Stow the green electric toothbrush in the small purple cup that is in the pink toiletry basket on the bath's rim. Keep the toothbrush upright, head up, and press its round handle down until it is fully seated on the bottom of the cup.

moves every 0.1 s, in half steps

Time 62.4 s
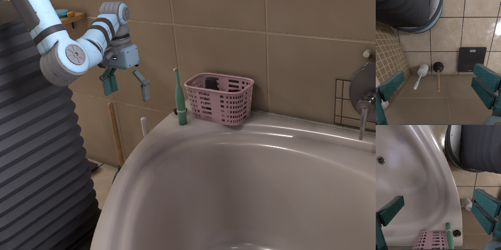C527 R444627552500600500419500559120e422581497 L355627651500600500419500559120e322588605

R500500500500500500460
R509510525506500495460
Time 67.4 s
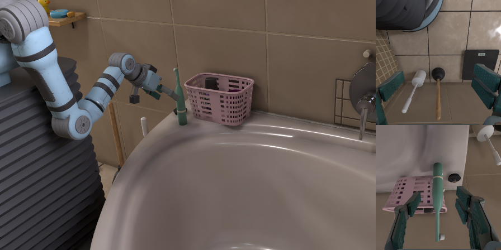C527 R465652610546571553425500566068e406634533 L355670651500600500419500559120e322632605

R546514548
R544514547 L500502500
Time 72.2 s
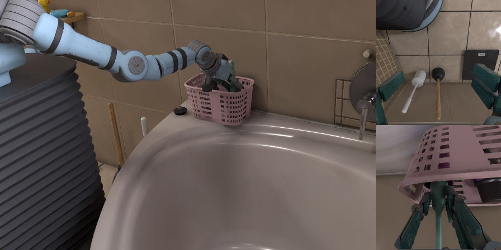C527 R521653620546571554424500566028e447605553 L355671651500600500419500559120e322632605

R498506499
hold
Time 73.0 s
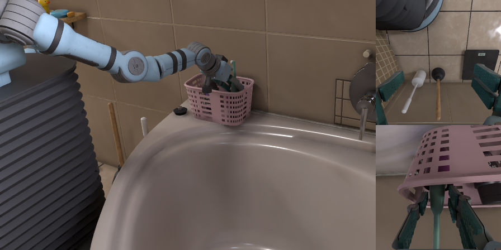C527 R521654620546571554424500566044e447606553 L355671651500600500419500559120e322632605

hold
R497496498
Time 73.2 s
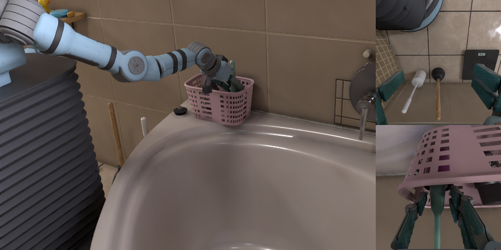C527 R521654620546571554424500566044e447605553 L355671651500600500419500559120e322632605

R488480486
R476460472
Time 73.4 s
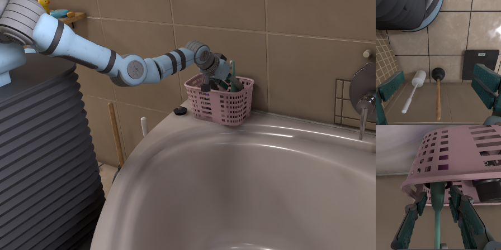C527 R520651618547571553425500566044e446608551 L355671651500600500419500559120e322632605

R462440455
R453430446500500500531
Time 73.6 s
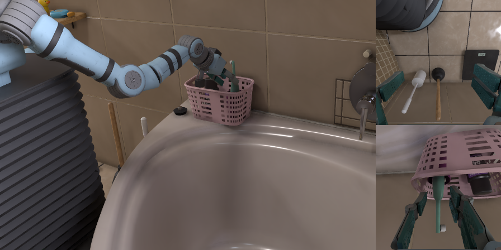C527 R515644612547570553425500566044e445612543 L355671651500600500419500559120e322632605

R449426445
R456438453
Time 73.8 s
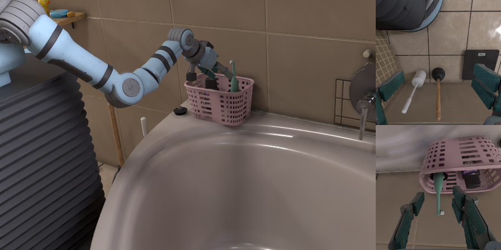C527 R509636606548570553425501566063e445615534 L355671651500600500419500559120e322632605

R474462472
R492488491
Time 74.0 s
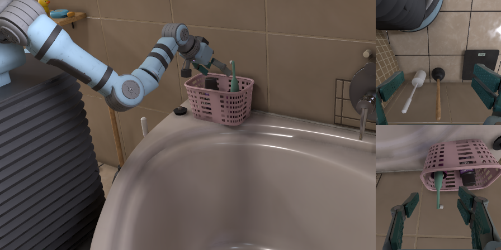C527 R507633604547570553425501566075e445615530 L355670651500600500419500559120e322632605

R500500500
R500500500499498502500
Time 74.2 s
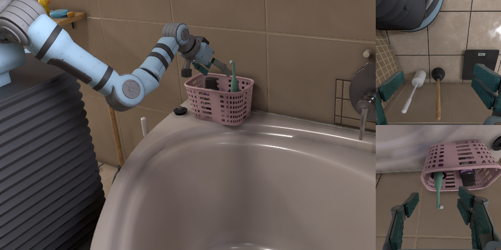C527 R507633604547571553425500566075e446615529 L355671651500600500419500559120e322632605

hold
hold
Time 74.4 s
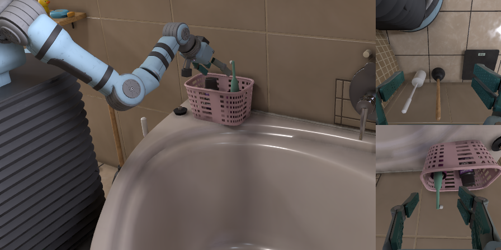C527 R507633604546571553424500565075e446615529 L355671651500600500419500559120e322632605

R500500500
hold
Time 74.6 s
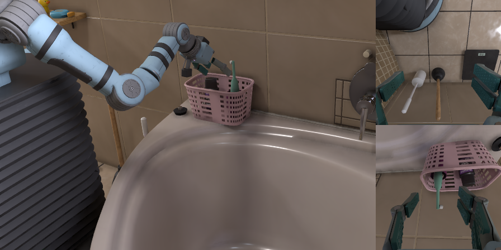C527 R507633604546571553424500565075e446615529 L355671651500600500419500559120e322632605

hold
hold
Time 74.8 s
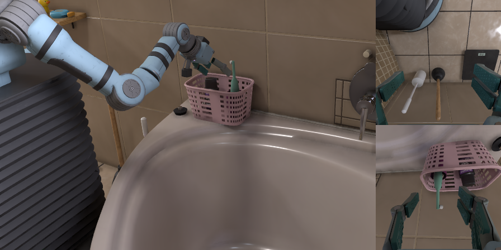C527 R507633604546571553424500565075e446615529 L355671651500600500419500559120e322632605

hold
hold
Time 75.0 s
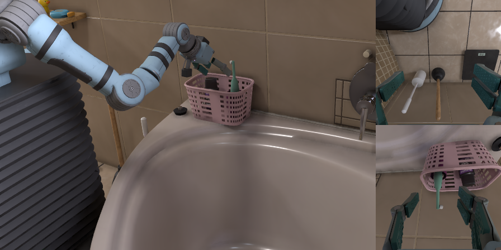C527 R507633604546571553424500565075e446615529 L355671651500600500419500559120e322632605

done
